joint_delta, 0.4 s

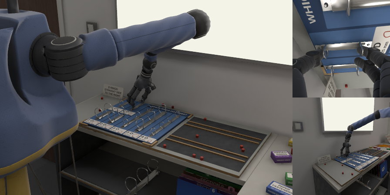R joints 99 27 -119 97 -45 10 -9, 797 -7 837, 2 35 -94, -99 15 3, 68, tips 0 -48 177, 15 44 177, -15 42 178. Torso joints 686. Base. Camera -735 -1113 1599, 77 52 -36, 56 -83 -1

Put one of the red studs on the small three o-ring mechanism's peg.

R507503506505494506505528t500488500i500516501m500516500 B500500500
